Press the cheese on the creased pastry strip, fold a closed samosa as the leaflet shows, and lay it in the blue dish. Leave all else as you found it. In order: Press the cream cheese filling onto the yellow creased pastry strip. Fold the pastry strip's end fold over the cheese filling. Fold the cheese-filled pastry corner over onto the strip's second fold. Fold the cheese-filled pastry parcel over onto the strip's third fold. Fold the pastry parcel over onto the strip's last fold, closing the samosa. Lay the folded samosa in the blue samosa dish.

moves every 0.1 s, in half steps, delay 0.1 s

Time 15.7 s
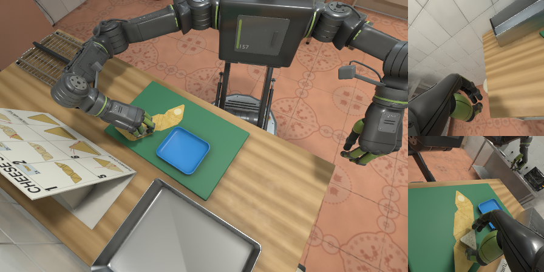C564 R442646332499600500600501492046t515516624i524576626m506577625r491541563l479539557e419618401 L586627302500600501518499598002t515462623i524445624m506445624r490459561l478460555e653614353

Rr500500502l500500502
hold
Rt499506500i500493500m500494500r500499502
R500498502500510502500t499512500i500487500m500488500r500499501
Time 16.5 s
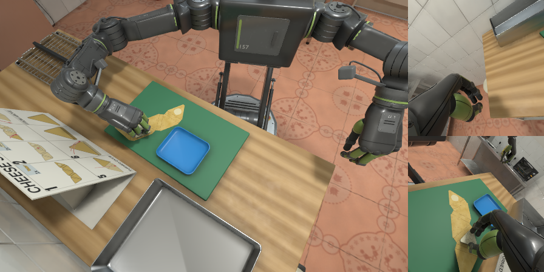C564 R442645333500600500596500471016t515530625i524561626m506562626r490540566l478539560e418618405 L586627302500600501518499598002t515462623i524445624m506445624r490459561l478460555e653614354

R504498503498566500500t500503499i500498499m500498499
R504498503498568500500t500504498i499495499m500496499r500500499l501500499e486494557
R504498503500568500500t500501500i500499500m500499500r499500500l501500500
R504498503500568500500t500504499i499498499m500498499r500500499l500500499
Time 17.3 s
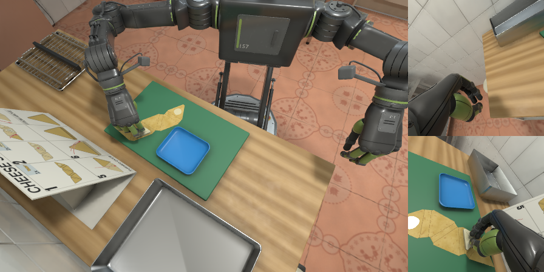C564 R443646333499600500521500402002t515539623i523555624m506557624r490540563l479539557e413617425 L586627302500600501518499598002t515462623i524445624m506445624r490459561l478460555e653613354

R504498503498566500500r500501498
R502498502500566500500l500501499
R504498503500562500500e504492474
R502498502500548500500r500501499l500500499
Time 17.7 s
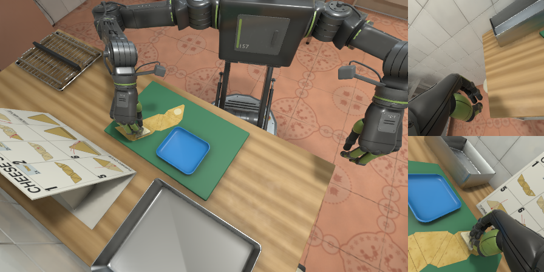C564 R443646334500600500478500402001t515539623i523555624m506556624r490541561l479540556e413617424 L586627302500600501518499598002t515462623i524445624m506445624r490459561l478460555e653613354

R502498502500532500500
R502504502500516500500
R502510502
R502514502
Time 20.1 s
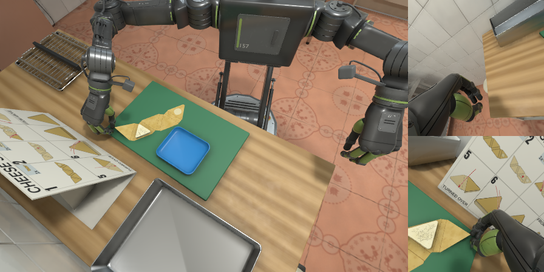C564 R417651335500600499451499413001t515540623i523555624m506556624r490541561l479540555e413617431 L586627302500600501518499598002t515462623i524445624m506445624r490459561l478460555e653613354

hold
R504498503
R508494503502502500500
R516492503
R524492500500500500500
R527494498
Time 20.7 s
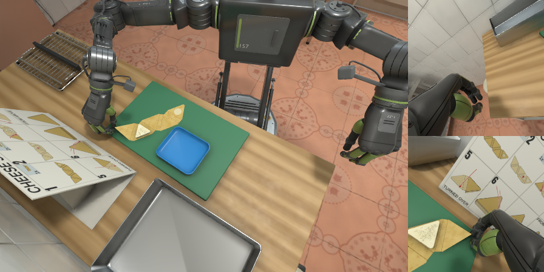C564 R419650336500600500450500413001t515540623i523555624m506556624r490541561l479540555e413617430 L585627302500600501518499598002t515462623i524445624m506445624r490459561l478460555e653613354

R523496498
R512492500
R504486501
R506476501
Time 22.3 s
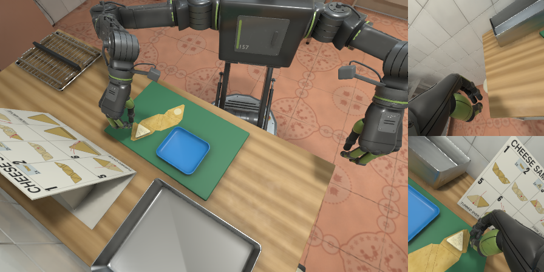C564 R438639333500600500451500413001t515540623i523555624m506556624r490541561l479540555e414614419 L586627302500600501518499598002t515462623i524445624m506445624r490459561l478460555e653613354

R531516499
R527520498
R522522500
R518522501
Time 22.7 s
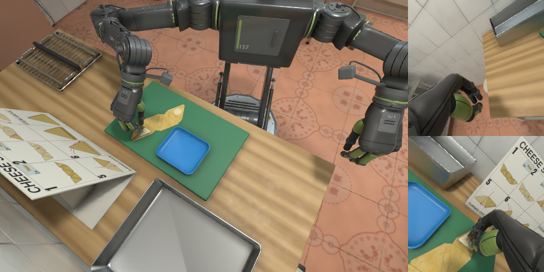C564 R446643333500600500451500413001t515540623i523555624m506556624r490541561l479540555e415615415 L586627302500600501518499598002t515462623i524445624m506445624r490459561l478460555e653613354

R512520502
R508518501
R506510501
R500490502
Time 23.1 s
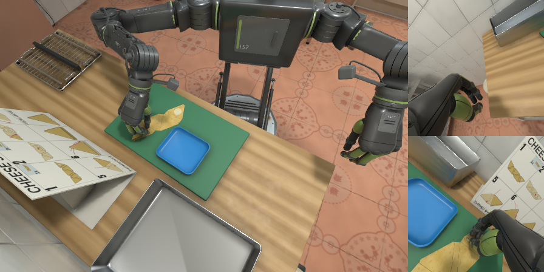C564 R448648333500600500451500413001t515540623i523555624m506556624r490541561l479540555e415616414 L586627302500600501518499598002t515462623i524445624m506445624r490459561l478460555e653613354

R493472503
R483468505
R475476506
R481486505
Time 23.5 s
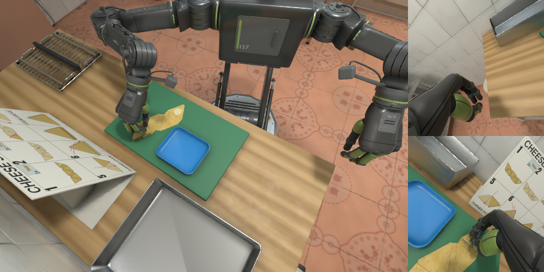C564 R446644333500600500451500413001t515540623i523555624m506556624r490541561l479540555e415615415 L586627302500600501518499598002t515462623i524445624m506445624r490459561l478460555e653613354

hold
hold
hold
R502508500 L488500508500502502500
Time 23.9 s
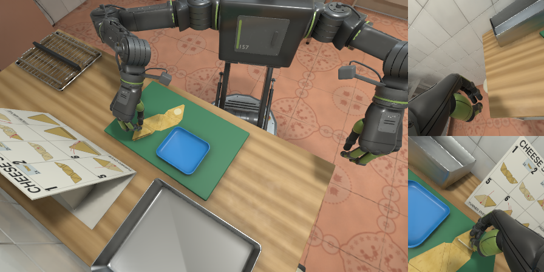C564 R444642333500600500451500413001t515540623i523555624m506556624r490541561l479540555e414615416 L586627302500600501518499598002t515462623i524445624m506445624r490459561l478460555e653613354

R500518502 L471502517501502506500
R500522502 L448504532500504510500
R500522502 L430508541500508512500
R500518502 L417510547502508514500
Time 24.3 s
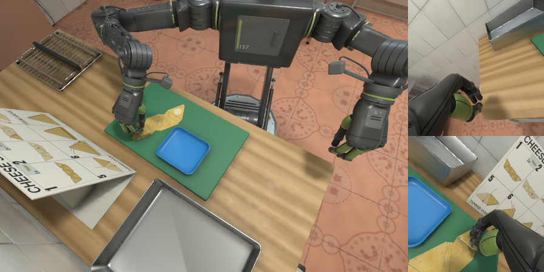C564 R444646333500600500451500413001t515540623i523555624m506556624r490541561l479540555e414616417 L577628306495600501520500598002t515462623i524445624m506445624r490459561l478460555e651614352

R500512502 L417510547502508514500
R500506502 L417510547499508516500
R500502502 L417512547499508516500
R500492502 L415512546501508516500
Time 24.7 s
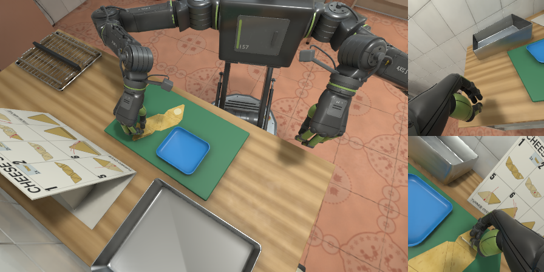C564 R444648333500600500451500413001t515540623i523555624m506556624r490541561l479540555e414616417 L556631317482598502527503596002t515462623i524445624m506445624r490459561l478460555e641616345

R500480500500498500500e500490500 L415510546502508514500
R497474495498488500500e499490506 L415510548500508514500
R495480493500476500500e498494510 L417510549499508516500
R490490488500458500500e497500518 L417512547499508516500
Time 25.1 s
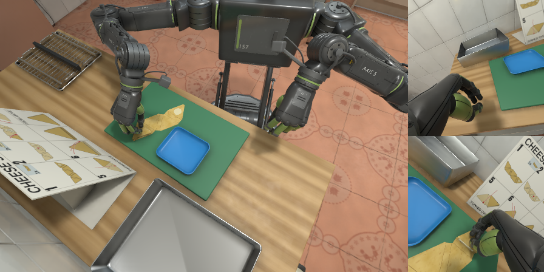C564 R443645332500600500456500410001t515540623i523555624m506556624r490541561l479540555e414615418 L539633326473596503531506595002t515462623i524445624m506445624r490459561l478460555e633618340

R487494482500444500500 L417510545499508516500
R483498479500436500500 L417512547497508516500
R483498479498434500500 L419512547497508516500
R483498479498434500500 L417512549497508516500
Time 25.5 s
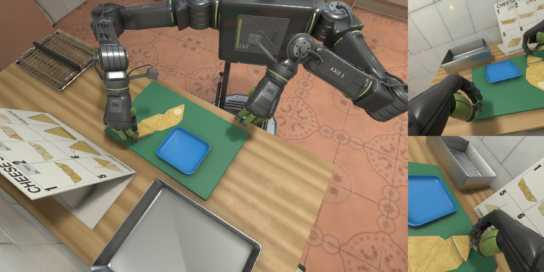C564 R439644327500600500502500400001t515540623i523555624m506556624r490541561l479540555e414616420 L518636337461592504537511592002t515462623i524445624m506445624r490459561l478460555e615622335

R484498477500434500500 L417510547499508516500
R487500480500442500500 L419510547499506516500e430516494
R491504484500452500500 L419512547497506518500e427516500
R493516493498468500500 L417510547495506517500e422518505
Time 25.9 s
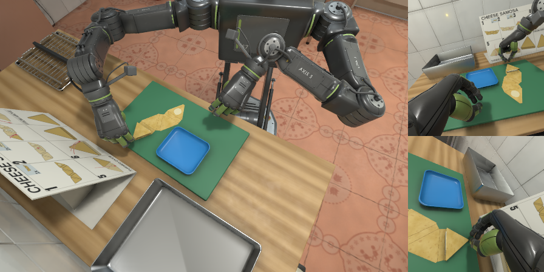C564 R436645323501600500540500408001t515540623i523555624m506556624r490541561l479540555e414617416 L502638345453588505539516591002t515462623i524445624m506445624r490459561l478460555e602625334

R498530498500482502500 L417510547497508516500e423522509
R500532502500492502500 L419510545497508516500e427522514
R502524500 L426514542497506516500e432522517
R502510500 L441522535498504512500
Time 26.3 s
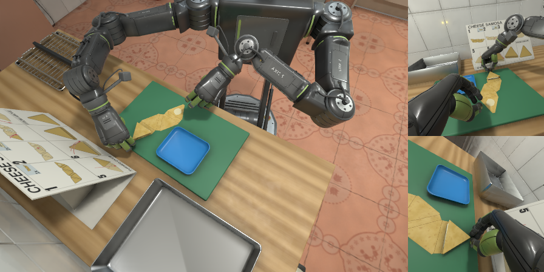C564 R435650322500600500551500414001t515539623i523555624m506556624r490541561l479540555e415619414 L481641356442581506542524588002t515462623i524445624m506445624r490459561l478460555e583630336

R504508503 L459532524499504508500
L480538511499502506500
L495538503
L502532500
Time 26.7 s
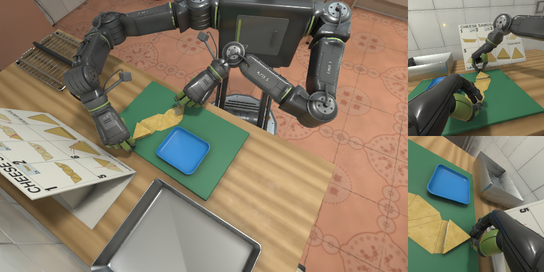C564 R435650322500600499551499414001t515539623i523555624m506556624r490541561l479540555e415619414 L475648359439579506543526587002t515462623i524445624m506445624r490459561l478460555e579635338

L502522500
L502512500
hold
hold
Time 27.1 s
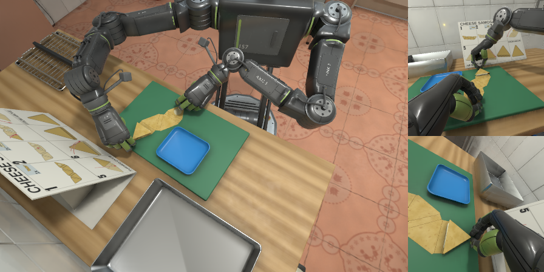C564 R435650322500600499551500414001t515539623i523555624m506556624r490541561l479540555e415619414 L475651360438578506542527587002t515462623i524445624m506445624r490459561l478460555e579638339

R498500502502504500500 L502504498m500500501
R497496506502506500500
R502494511
R509494516 Lm500499501
R513494516
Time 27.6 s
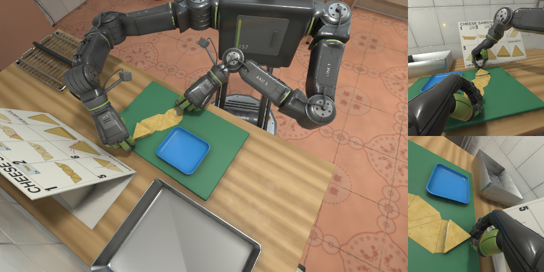C564 R435650323500600500549500413001t515540623i523555624m506556624r490541561l479540555e415619415 L475651359438578506542527587002t515462623i524445624m506446623r490459561l478460555e580639339

R514494515i500499500
R510488512
R509482510t502500500i500498500
R512474512 L504504501
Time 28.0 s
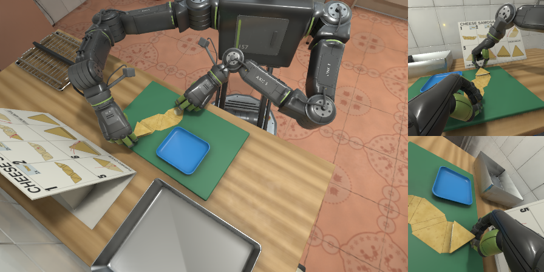C564 R436649326500600500548500413002t513539623i523556625m506556624r490541561l479540555e414619417 L475652359438578506542527587002t515462623i524445624m506446623r490459561l478460555e580639339

R514470515
R517468519t503501500e500486510
R520470524
R522472526500500500500
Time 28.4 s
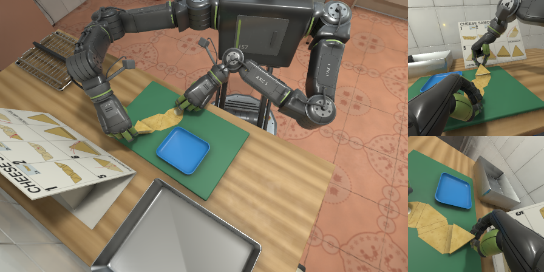C564 R438643328500600500548500413002t513539623i523556625m506556624r490541561l479540555e414617419 L475651359438578506542527587002t515462623i524445624m506446623r490459561l478460555e580638339

R524478528
R526482529
R525488531
R527494533
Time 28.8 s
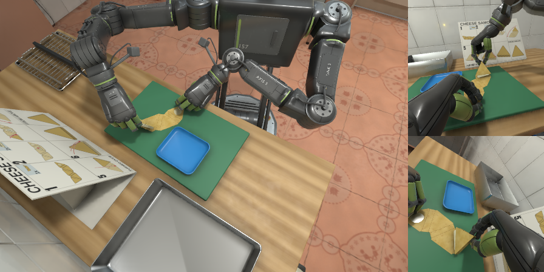C564 R443638334500600499548500412003t513538623i523556625m506556624r490541561l479540555e413615422 L475651359438578506542527587002t515462623i524445624m506445623r490459561l478460555e580638339

R527498533
R525504531
R526510529
R526514529
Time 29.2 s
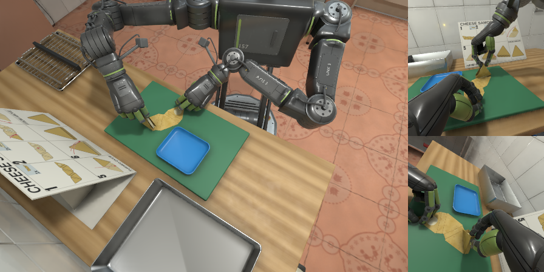C564 R448638341500600500548500413003t514538623i523555625m506556624r490541561l479540555e413615427 L475651359438578506542527587002t515462623i524445624m506445624r490459561l478460555e580638339

R524518526
R521520522
R517520519
R515510519t500502500
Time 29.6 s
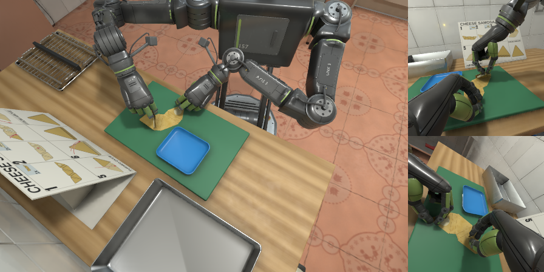C564 R453643347500600500548500413003t516537624i523556625m506556624r490541561l479540555e413616434 L475651359438578506542527587002t515462623i524445624m506445624r490459561l478460555e580638339

R517498521
R512482514t499498501i500502501m500501501r500499505l500499505
R505474505
R492480486
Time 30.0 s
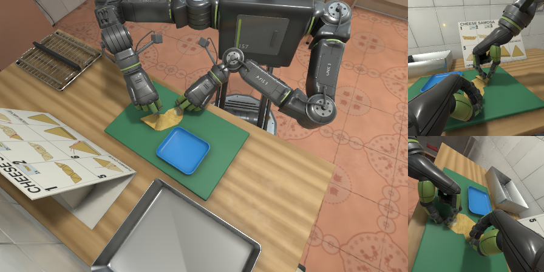C564 R455642350500600500548500412003t516538624i523555625m506556625r490541563l479539557e413616435 L475651359438578506542527587002t515462623i524445624m506445624r490459561l478460555e580638339

R480492472r500500502
R479500470
R482502475
R490500486
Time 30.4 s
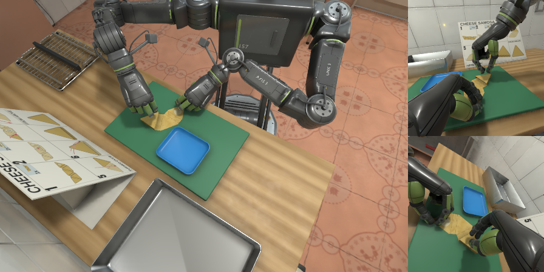C564 R451640345500600500548500413004t515537624i523556626m506557625r490540566l478539560e413616431 L475651359438578506542527587002t515462623i524445624m506445623r490459561l478460555e580638339

R499498496
hold
R502498500
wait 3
R502498498
hold
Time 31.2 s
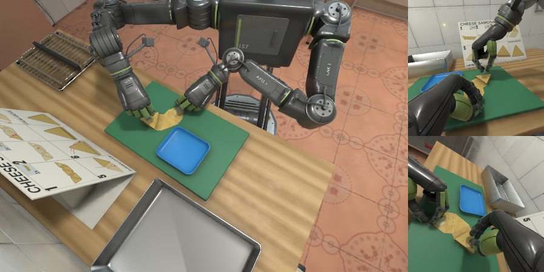C564 R450641344500600500548500413004t515537624i523556626m506557625r490540566l478539560e413616430 L475651359438578506542527587002t515462623i524445624m506445624r490459561l478460555e580638339

hold
hold
R502508500
R504520501
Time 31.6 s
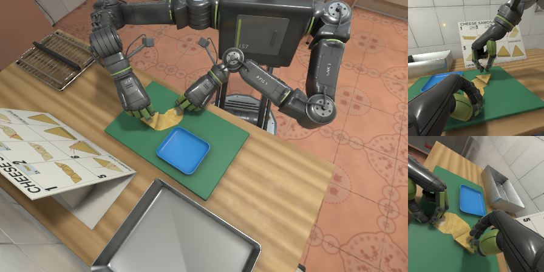C564 R450641344500600500548500413004t515537624i523556626m506557625r490540566l478539560e413616430 L475651359438578506542527587002t515462623i524445624m506445624r490459561l478460555e580638339

R504526501
R504526501
R502522500
R502516500
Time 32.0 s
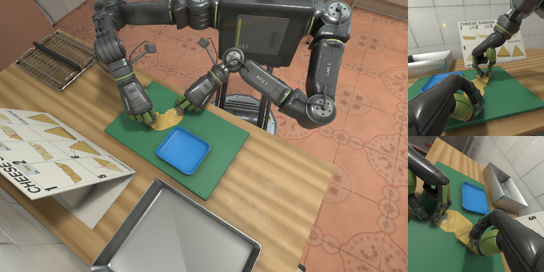C564 R450647343500600500548500413004t515537624i523556626m506557625r490540566l478539560e413617431 L475651359438578506542527587002t515462623i524445624m506445624r490459561l478460555e580638339

R502508500
R502504500i501501500
R500492500
R500482500502502500500t500499500
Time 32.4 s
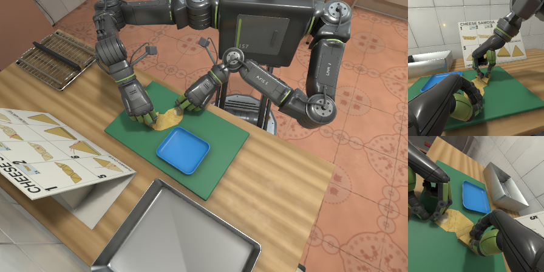C564 R450647343500600500548500412005t515537624i524556625m506557625r490540566l478539560e413617431 L475651359438578506542527587002t515462623i524445624m506445624r490459561l478460555e580638339

R496478499500512500500
R494484501500524500500
R485490504500540500500
R477494502500554500500
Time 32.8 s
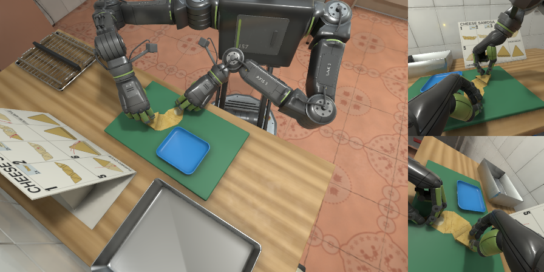C564 R448644344500600500532500405006t515536624i524557625m506557625r490540566l478539560e413617433 L475651359438578506542527587002t515462623i524445624m506445623r490459561l478460555e580638339

R475496502500562502500
R475498502500564502500
R475498502500564500500t500501500
R475498502500564500500
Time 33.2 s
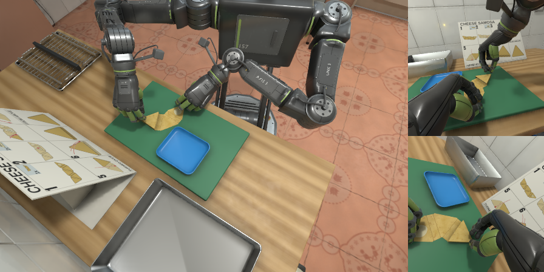C564 R443644344500600500492500400006t515536624i524557625m506557625r490540566l478539560e413617434 L475651359438578506542527587002t515462623i524445624m506445624r490459561l478460555e580638339

R477500502500556502500
R484506501500544502500e500494488 Le498504502
R489520502500528500500 Le498496500
R496530501500516500500
